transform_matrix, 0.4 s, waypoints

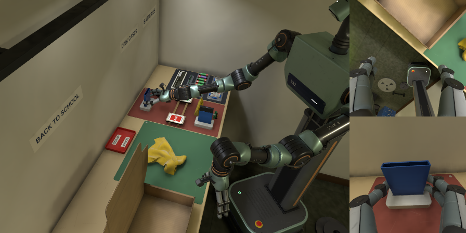R 659 -557 59, 74 -54 -40, -59 -81 0, 69, tips 0 -45 145, 12 42 146, -12 42 146. L 656 237 229, 0 0 -100, 0 -100 0, 126, tips 0 75 145, 12 -74 147, -12 -74 147. Base. Camera 1020 673 1090, -30 -68 -67, -93 35 6
right matrix: 0.318 -0.590 0.742 0.659 -0.236 -0.807 -0.541 -0.557 0.918 -0.003 -0.396 0.059; gripper: 0.069; thumb: 0.000 -0.045 0.145; index: 0.012 0.042 0.146; middle: -0.012 0.042 0.146
left matrix: 1.000 0.000 -0.002 0.656 0.000 -1.000 0.002 0.237 -0.002 -0.002 -1.000 0.229; gripper: 0.126; thumb: 0.000 0.075 0.145; index: 0.012 -0.074 0.147; middle: -0.012 -0.074 0.147
base: 0.000 0.000 0.000

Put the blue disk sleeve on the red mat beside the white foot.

right matrix: 0.317 -0.590 0.742 0.660 -0.236 -0.807 -0.541 -0.557 0.919 -0.003 -0.395 0.053; gripper: 0.054; thumb: 0.000 -0.027 0.143; index: 0.012 0.027 0.145; middle: -0.012 0.028 0.145
left matrix: 1.000 0.000 -0.001 0.657 0.000 -1.000 0.002 0.237 -0.001 -0.002 -1.000 0.229
